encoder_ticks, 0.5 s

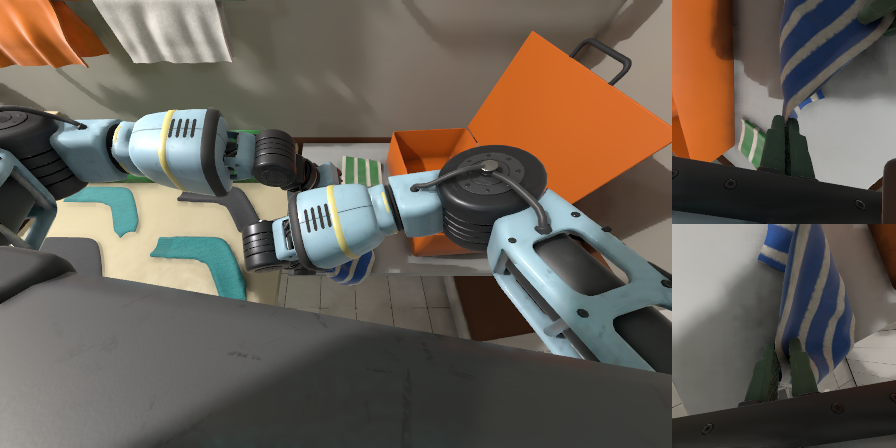R joints 109 -16 -113 87 69 -98 104, 401 67 810, 39 -39 -83, -2 -91 42, 13. L joints 110 39 -100 112 68 -47 -87, 511 60 880, 30 -47 -83, -15 84 -53, 2. Torso joints 415. Base. Head 9 57. Camera 178 11 1308, 53 9 -84, 16 -99 0
3291,1864,757,3043,2829,933,3232,13,3303,2492,910,3319,2827,1512,1062,2,415,0,0,2048,2153,2701

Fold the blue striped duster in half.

3291,1864,758,3042,2830,932,3233,9,3303,2492,911,3319,2828,1512,1062,0,415,0,0,2048,2153,2700
